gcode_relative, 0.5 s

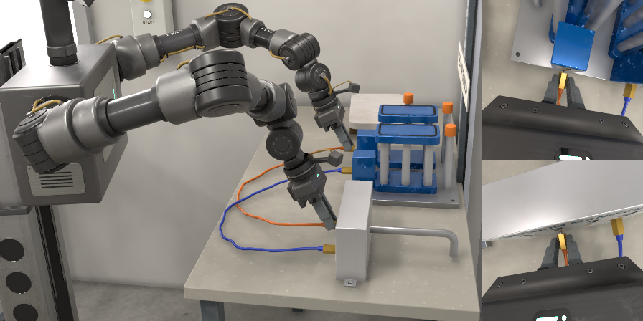R 621 -187 60, 44 -10 -89, -21 -98 0, 17. L 713 235 62, 43 -10 -90, -22 -98 0, 17. Base. Camera 492 -1485 771, -4 92 -40, 100 2 -6

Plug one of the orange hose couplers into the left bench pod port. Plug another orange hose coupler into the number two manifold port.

T1 G91 G1 X11.0 Y-2.6 Z0.3 A0.0 B0.0 C0.0 S0.0
T2 G91 G1 X11.0 Y-1.9 Z0.0 A0.0 B0.0 C0.0 S0.0
M100 (base) -0.4 0.0 0.0
